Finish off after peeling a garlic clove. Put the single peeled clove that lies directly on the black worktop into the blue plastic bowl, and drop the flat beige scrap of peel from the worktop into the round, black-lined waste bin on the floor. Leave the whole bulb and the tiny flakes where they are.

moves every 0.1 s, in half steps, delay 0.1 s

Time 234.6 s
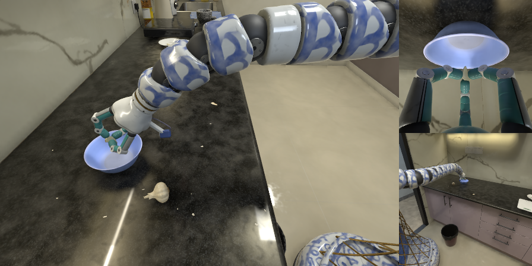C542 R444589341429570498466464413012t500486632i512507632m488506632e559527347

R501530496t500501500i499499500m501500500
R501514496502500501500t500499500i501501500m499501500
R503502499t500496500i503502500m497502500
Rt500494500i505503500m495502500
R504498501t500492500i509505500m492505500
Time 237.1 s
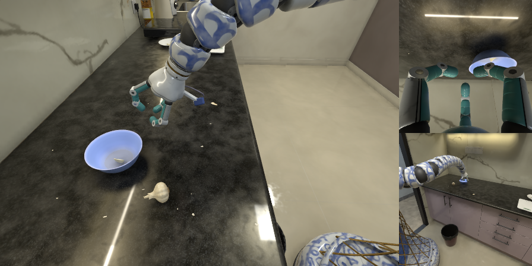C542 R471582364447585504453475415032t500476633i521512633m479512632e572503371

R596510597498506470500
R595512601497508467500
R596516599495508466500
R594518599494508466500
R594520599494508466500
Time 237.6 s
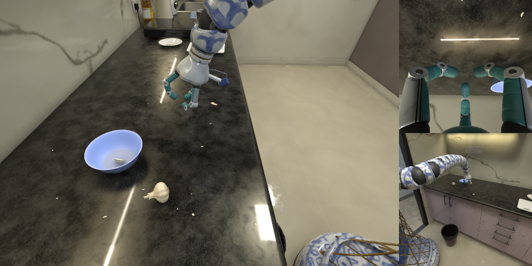C542 R491586385467594506445485418032t500476633i521512633m479512632e579502386

R592520598494508466500
R591522595495508468500e508494565
R586522589494506470500e506500564
R573518574496504475500e510514555
R554510556496504482500e508534548
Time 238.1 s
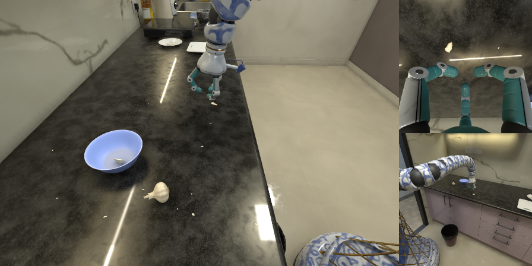C542 R510591405488599503438495422032t500476633i521512633m479512632e582502400

R534508534e506532530
R519504518498502493500e501524520
hold
hold
R499500497
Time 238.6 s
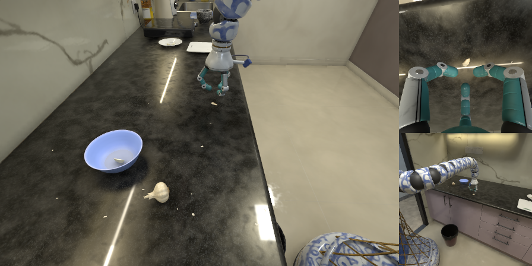C542 R516592411495600501437498423032t500476633i521512633m479512632e584506404

hold
R499506497
R499522497499502497500
R496540499498506493500
R494552498498508493500
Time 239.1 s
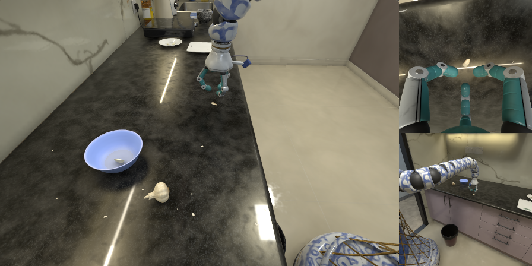C542 R515595411496600501436498423032t500476633i521512633m479512632e582508403

R494554498498506493500
R497548497500504496500e482548496
R499538497
R500532500
R500524500
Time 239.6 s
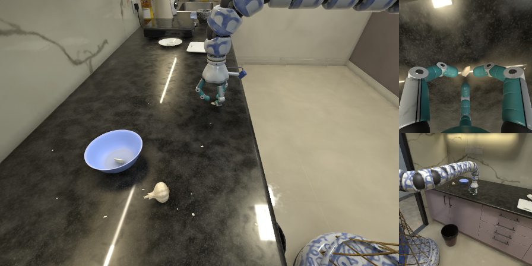C542 R514605411500600500433500425032t500476633i521512633m479512632e578516402

R501516496
hold
hold
Rt500505500i496498500m504498500
hold
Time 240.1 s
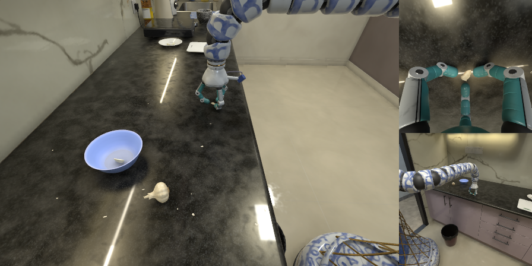C542 R514607411500600500434500425030t500477632i520512632m480511632e578517402

Rt500505500
R501502498t500503501i496498501m504498501
Rt500503501m504498501
Ri496498501
Rt500504500i496497500m504497500
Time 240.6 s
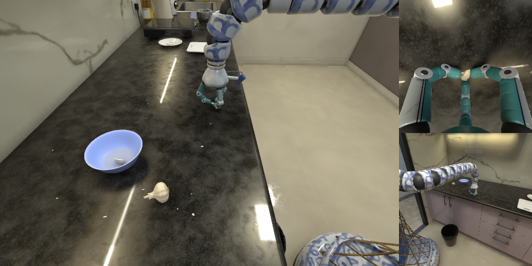C542 R514607411500600500433500425018t500483633i515509633m485509633e578517402

Rt500504500i496497500m504497500
Rt500504500i496497500m504497500
Rt500504500i496498500m504498500
Rt500500499i499499499m502499499
Rt500502498i497498497m504498497
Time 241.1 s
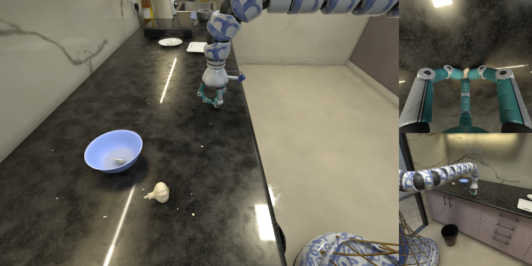C542 R514607411500600500433500425009t500487633i511507633m489507633e578517402

R501500496m504497496
R501492496
R501484496m503498498
R501474498
R501466498
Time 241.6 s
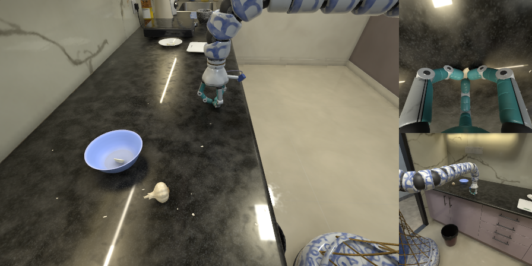C542 R514605411500600500433500425009t500487632i511506632m489506632e578516402

R503458499
R503460499
R503472499
hold
R501494498
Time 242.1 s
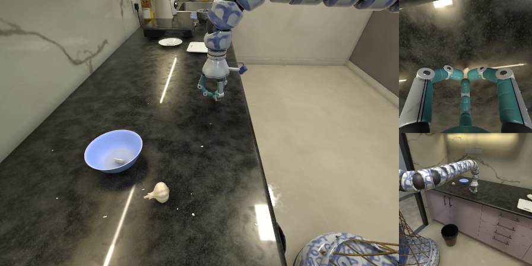C542 R514599411500600500433500425009t500487632i511506632m489506632e579512402

hold
hold
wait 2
Re501524498
Re503536497
Re504544500
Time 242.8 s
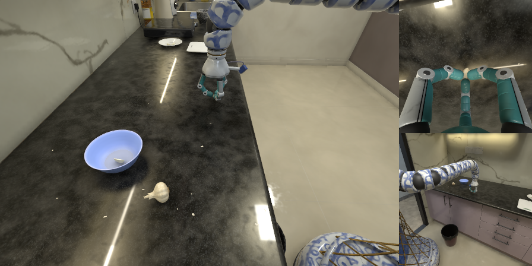C542 R514599411500600500434500425009t500487632i511506632m489506632e579515402

Re503540497
Re500542496
Re499536491
Re498534489
Ri497497497e498532489
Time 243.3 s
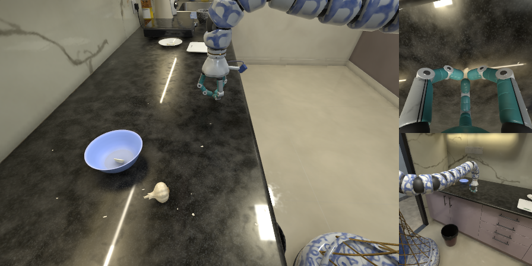C542 R515599411500600500433500425009t500487632i511506632m489506632e580523401

Re496530488
Re495530485
Re495528485
Re492528486
Re492524486
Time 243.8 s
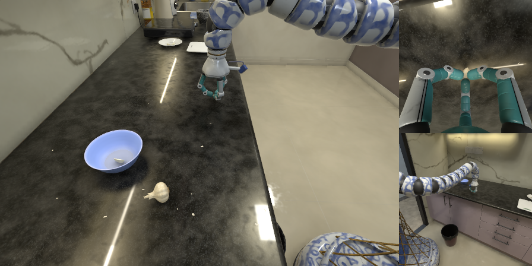C542 R515599411500600500433500425009t500487632i511506632m489506632e579529398

Re493522485
Re492520486
Re492520486
hold
Re494516487
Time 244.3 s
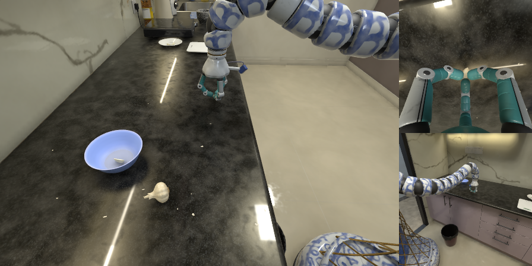C542 R514599411500600500433500425009t500487632i511506632m489506632e578534395

R508500495501500503500e506520489
R518496485504500506500e525524477
R528492483505500510500e545526472
R532486478504500512500e550524463
R534488476503500514500e552528451
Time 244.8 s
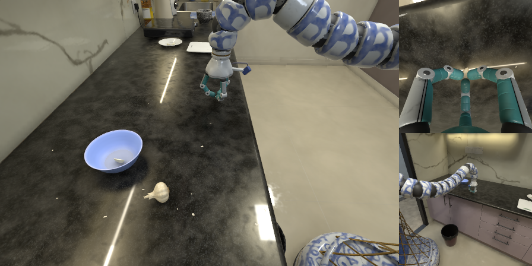C542 R518598409495600502434498425009t500487632i511506632m489506632e584539390

R535486475505500515500e552526434
R535486475505500517500e546530421
R537486475505500517500e538532408
R542490473505500517500e531536392
R547492471505500517500e526538384
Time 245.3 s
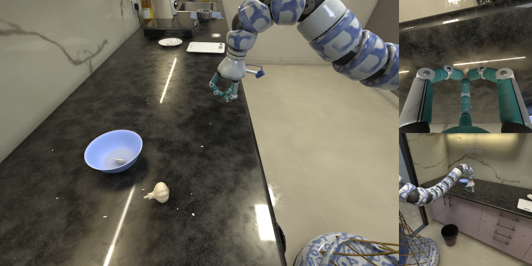C542 R524595404482598505435492425009t500487632i511506632m489506632e593545372

R550496469507500515500
R558500464507500515500
R569500457508500514500
R581506449506500513500
R588508445506500513500
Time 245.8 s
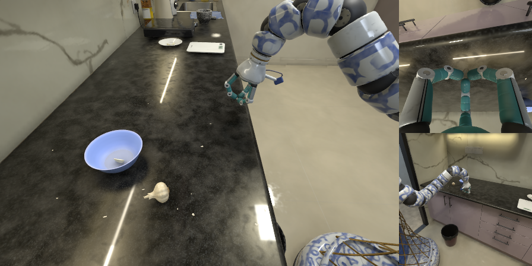C542 R537594397470595508436486425009t500487632i511506632m490506632e601551347

R591514444506502513500
R591516444506502513500
R589520443505500515500
R587528443505500515500e576512398
R578546444504500512500e579540412
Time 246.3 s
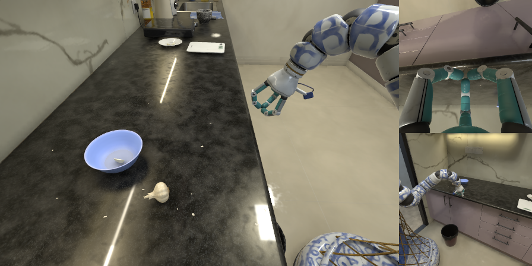C542 R554598387460591509437480425009t500487632i511506632m490506632e611553328

R565570445504500508500e576582439
R548596450502500505500e577608458
R527610455501498503500e575614476
R515622459e569604485
R508626462499500502500e566602495
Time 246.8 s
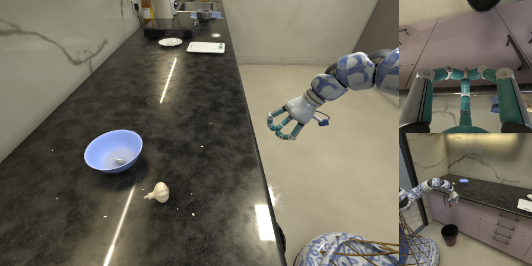C542 R565618376455589510439477424009t500487632i511506632m490506632e630572315

R508630462497500501500e565596496
R506630460e564598500
R508630462497498501500e561592501
R507630464497498503500e556578497
R508632462e545564493
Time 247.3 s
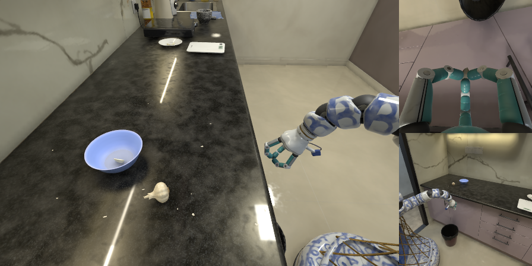C542 R567646369455589508439476424008t500487632i511506632m490506632e643592315

R505630463497500501500e535554492
R506630462496500499500e530552494
R504630461t500501500i497496498m502498498e525554496
R503630463496498500500e521556501
R505630463496498500500
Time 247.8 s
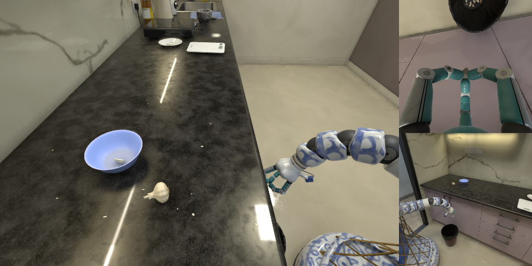C542 R568670362456589506439475425008t500487632i511506632m490505632e648601314

R506630462
R504628467498500499500
R504630465496498499500
R504630467e507560522
R504630465496498499500
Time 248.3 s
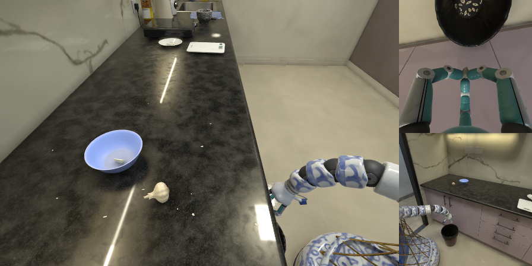C542 R569698355457590504439474425008t500487632i511505632m490505632e652613316

R504632465496500500500
R504628467496500500500
R506622472496500499500
R504602478
R506580483498498499500
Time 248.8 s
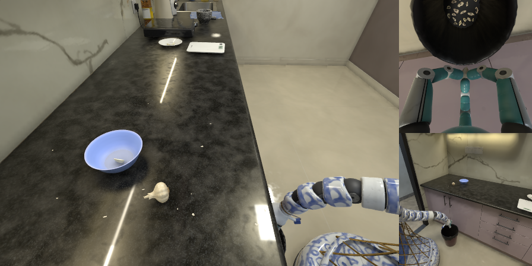C542 R570727347458591502439473426008t500487632i511505632m490505632e652627324

R505552487
hold
hold
Ri498497497m501498499
Rt500501500i498498498m500499500
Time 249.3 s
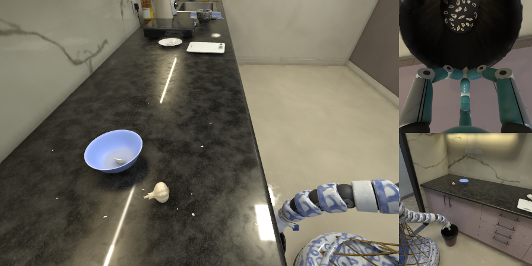C542 R571733346458591501440472425008t500487632i511505632m490505632e651630327

R498500499498500499500
Rt500501499m500499499
hold
Ri499499499
Rt500501500m501500500
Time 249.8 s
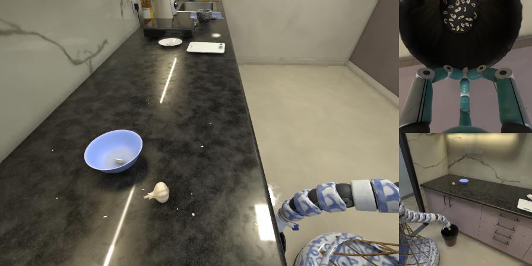C542 R571733346458591500440472425009t500486632i511505632m489505632e651630328

Rt500499500i501501500m499501500
Rt500496500i503502500m497502500
Rt500494500i505503500m494503500
Rt500487501i512507501m488508501
hold
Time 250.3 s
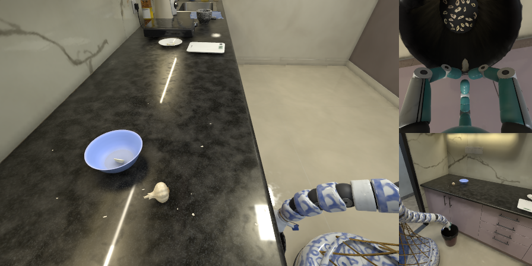C542 R571733346458591500440472425022t500480633i516509632m484508632e651630328

Rt500493500
hold
Ri501501500
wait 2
R500494500t500495501i506504502m494504502
R504478500t500492504i508505505m492505505
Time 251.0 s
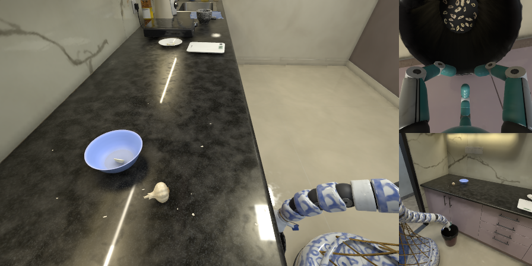C542 R571733346458591500440472425038t500472633i523513633m476513633e651630328

R511458500t500493503i507504504m493504504
R515440499502500501500
R520428499e522466446
R522422499e521460444
R522422498e519458447
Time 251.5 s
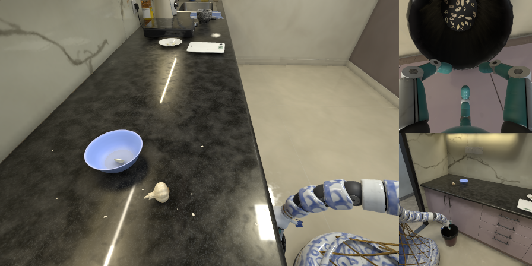C542 R573723345458591500440472425055t500465636i531518637m469518637e655625319

R522432499e517464459
R517444500e514470469
R511468498e507482481
hold
hold
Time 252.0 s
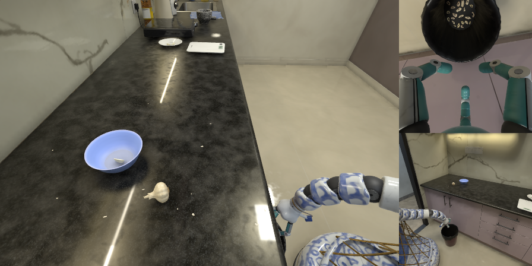C542 R577711346458591500440472425055t500465636i531518637m469518637e658620313

hold
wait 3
R498500499
hold
R498500499
hold
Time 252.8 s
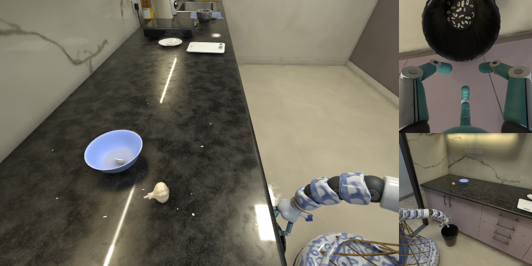C542 R577711346458591500440472425055t500465636i531518637m469518637e657619313

hold
hold
hold
hold
hold
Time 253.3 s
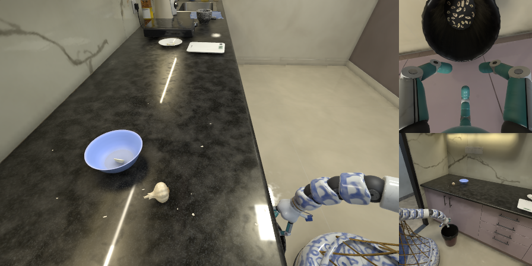C542 R577711346458591500440472425055t500465636i531518637m469518637e657619313

hold
hold
hold
hold
hold
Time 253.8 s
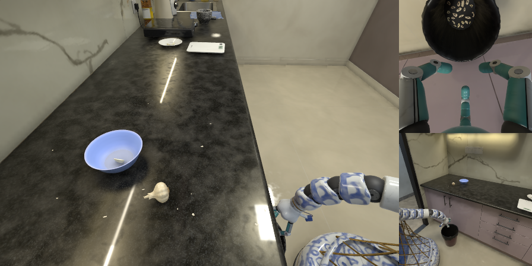C542 R577711345458591500440472425055t500465636i531518637m469518637e657619313

done
